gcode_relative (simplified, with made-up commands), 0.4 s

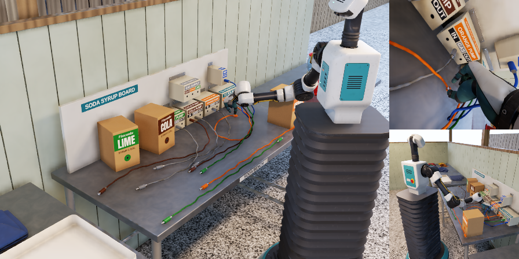R 362 -616 53, -24 -28 -93, 73 -68 2, 10, tips 15 29 125, 15 64 126, 6 44 74, -10 40 66, -21 39 60. Base. Camera 630 1645 1053, -2 -90 -44, -100 2 1

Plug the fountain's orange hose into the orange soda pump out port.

G91 G1 X-10.5 Y-11.5 Z-19.6 A0.0 B0.0 C0.0 S10.4
